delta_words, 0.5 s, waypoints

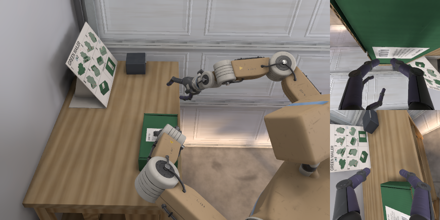R 55 833 1053, -56 65 52, 67 72 -18, 70, tips 0 -44 146, 0 43 146. L 17 904 861, -4 67 74, -100 0 -5, 24, tips 0 21 146, 0 -20 146. Base. Camera 1825, 1 67 74, 100 -1 0

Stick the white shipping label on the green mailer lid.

R right 0 open 1t500500500i500500500 L left 1 down 9 tipaway 0 open 1t500500500i500500500 B500500500
